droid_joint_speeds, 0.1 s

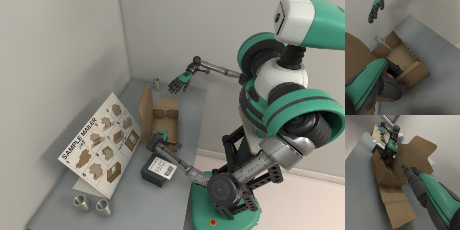R joints -20 33 33 101 95 -80 -77, 341 -378 133, 24 29 -93, 53 76 38, 29, tips 56 104 74, 26 143 97, 5 153 102, -18 145 97, -40 122 85. L joints 41 22 -59 76 84 -61 -65, 427 -21 53, -1 -12 -99, 10 99 -12, 2, tips 19 -39 123, 21 -57 124, 4 -55 123, -10 -44 56, -22 -42 50. Torso joints 411. Base. Camera 370 601 878, 2 -72 -69, -100 -4 2

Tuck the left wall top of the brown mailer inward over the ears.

[-0.01, -0.01, 0.01, 0.01, 0.00, 0.00, 0.00, 0.70, 0.000, 0.000, 0.000, 0.000, 0.000, 0.000, 0.000, 0.000, 0.000, 0.000, 0.000, 0.000, 0.000, 0.000, 0.000, 0.01, 0.03, 0.00, 0.08, -0.02, -0.02, 0.07, 1.00, 0.000, 0.000, 0.000, 0.000, 0.000, 0.000, 0.000, 0.000, 0.000, 0.000, 0.000, 0.000, 0.000, 0.000, 0.000, 0.000, 0.000, 0.000, 0.00]
